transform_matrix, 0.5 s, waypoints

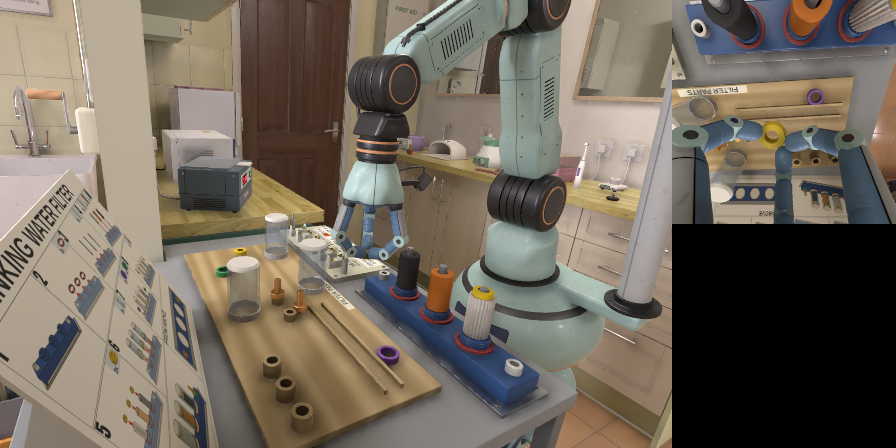R 397 37 155, 0 0 -100, 56 83 0, 20, tips 0 -33 134, 9 5 131, -9 5 132. Base. Camera 719 475 382, -49 -82 -31, -87 50 6
matrix: -0.828 0.561 0.004 0.397 0.561 0.828 -0.001 0.037 -0.003 0.002 -1.000 0.155; gripper: 0.020; thumb: 0.000 -0.033 0.134; index: 0.009 0.005 0.131; middle: -0.009 0.005 0.132
base: 0.000 0.000 0.000

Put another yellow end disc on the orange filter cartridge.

matrix: -0.847 0.532 -0.005 0.293 0.532 0.847 0.002 0.077 0.005 -0.001 -1.000 0.151; gripper: 0.005; thumb: 0.000 -0.025 0.130; index: 0.007 0.001 0.130; middle: -0.007 0.000 0.129
